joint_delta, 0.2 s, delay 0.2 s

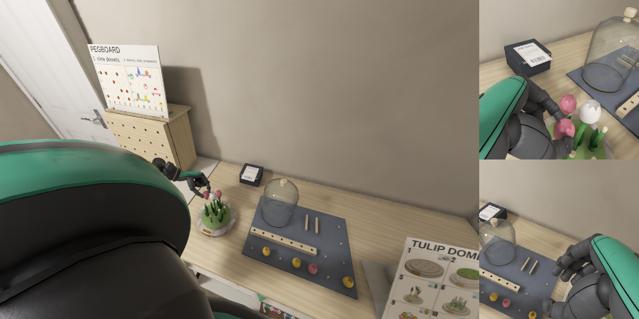R joints 54 65 -34 118 -87 74 -151, 420 -161 480, -18 38 -91, 91 42 -1, 30, tips 15 24 125, 21 69 126, 4 70 125, -12 70 122, -28 72 109. L joints -32 49 29 79 115 -65 -35, 306 480 167, 1 -67 -74, -100 -1 0, 11, tips 14 -29 124, 15 -64 126, 7 -45 63, -10 -43 56, -22 -42 51. Torso joints 424. Base. Head 42 38. Camera 66 58 716, 58 53 -62, 67 -74 0

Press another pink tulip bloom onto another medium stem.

R500500500500500500500499t500500500i500500500m500499500l500500500 L476488516520497502500489t501489497i502512497m500500500r500501500l501501500 B500500500
